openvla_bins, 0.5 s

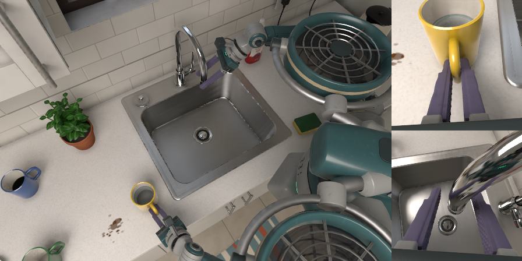R 21 -175 936, -68 46 56, -21 -87 45, 45. L -138 265 913, -55 -33 77, 76 -57 30, 11. Camera 1141, 0 -47 -88

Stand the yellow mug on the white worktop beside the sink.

128 128 128 128 128 128 118 128 128 129 127 128 128 82
